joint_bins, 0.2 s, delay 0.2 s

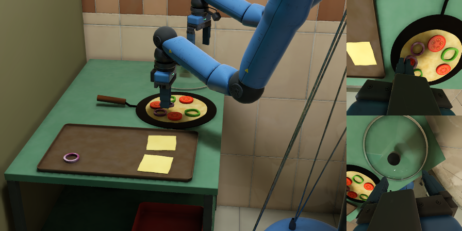R joints 0 37 71 0 -108 0, 640 -215 138, 0 0 -100, 0 -100 0, 94. L joints -7 15 93 0 -108 28, 519 160 67, 0 0 -100, 36 -93 0, 5. Torso joints 663. Base. Camera -372 1337 786, 52 -72 -46, -81 -59 0

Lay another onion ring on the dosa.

128 128 128 128 128 128 255 119 133 110 128 142 137 20 128 128 128 128
